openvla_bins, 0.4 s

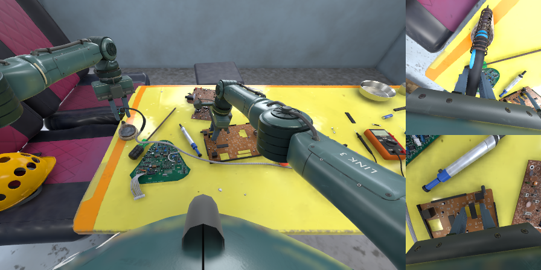R 41 -3 736, -18 69 71, -17 -73 66, 30. L -276 -69 627, 3 82 57, 83 -34 44, 24. Base. Head 0 48. Camera 1163, 0 -67 -74

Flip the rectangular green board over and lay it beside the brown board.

128 128 128 128 128 128 0 128 128 128 128 128 128 0 128 128 128 128 128
